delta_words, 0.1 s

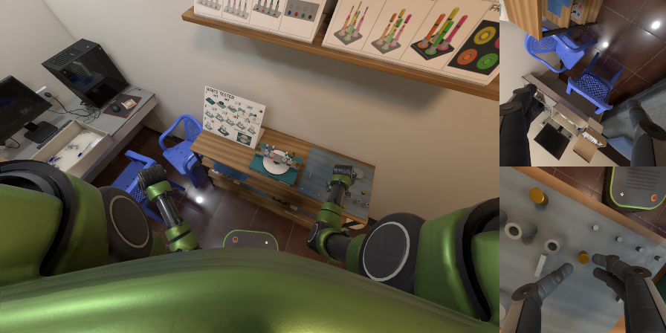R 485 923 316, -6 100 -1, -99 -6 -9, 28, tips 0 -23 145, 12 22 146, -12 22 146. L -435 765 269, -35 82 45, -13 44 -89, 126, tips 0 75 145, 12 -74 147, -12 -74 147. Base. Camera 989, 0 90 44, 100 0 0

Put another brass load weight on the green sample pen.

R left 1 down 10 away 1 open 1t500500500i500500500m500500500 L right 0 tipaway 0i500500500m500500500 B500500500
